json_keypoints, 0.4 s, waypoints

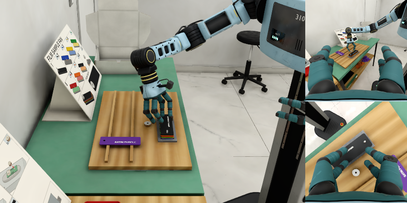R 519 -128 82, -19 35 -92, 88 48 1, 40, tips 18 -27 131, 19 29 131, -19 29 132, -19 -28 131. L 354 279 315, 23 -97 -7, -97 -22 -7, 112, tips 19 66 131, 19 -66 131, -19 -66 131, -19 66 131. Base. Camera 1024 788 719, -40 -78 -48, -90 44 3
{"right": {"points": [541.8, -170.5, 192.2, 493.0, -142.3, 82.0, 545.7, -113.5, 82.5], "thumb": [18.5, -27.4, 131.5], "index": [18.6, 28.9, 131.3], "middle": [-18.6, 28.6, 131.5], "ring": [-18.6, -28.1, 131.1]}, "left": {"points": [326.5, 395.7, 323.2, 290.1, 264.4, 310.0, 418.1, 294.0, 319.6], "thumb": [18.6, 66.1, 131.0], "index": [18.6, -66.1, 131.0], "middle": [-18.6, -66.1, 131.0], "ring": [-18.6, 66.2, 131.0]}, "base": [0.0, 0.0, 0.000]}

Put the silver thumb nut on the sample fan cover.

{"right": {"points": [556.6, -151.4, 198.3, 522.3, -166.8, 81.0, 543.2, -116.2, 81.1], "thumb": [18.5, -25.8, 131.5], "index": [18.6, 25.3, 131.3], "middle": [-18.6, 25.5, 131.4], "ring": [-18.6, -25.5, 131.1]}, "left": {"points": [326.4, 395.8, 323.1, 289.9, 264.6, 310.0, 417.9, 294.1, 319.7]}, "base": [-0.1, 0.0, 0.000]}
